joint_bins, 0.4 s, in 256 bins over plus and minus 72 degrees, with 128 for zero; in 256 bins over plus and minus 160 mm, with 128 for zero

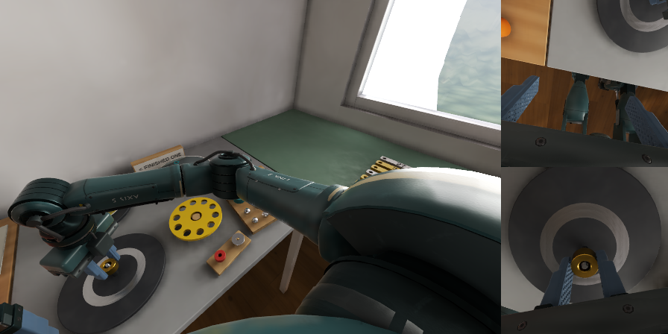R joints 73 2 -78 78 -109 97 30, 456 58 56, 0 0 -100, 68 -74 0, 30. L joints 108 51 -94 135 -75 89 -96, 300 159 178, -1 -1 -100, 0 -100 1, 110. Torso joints 348. Base. Head -41 38. Camera 95 -56 489, 60 -52 -61, -65 -76 0

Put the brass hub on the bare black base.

127 128 127 127 127 127 128 55 128 128 128 128 128 128 128 255 128 128 128 128 128 128
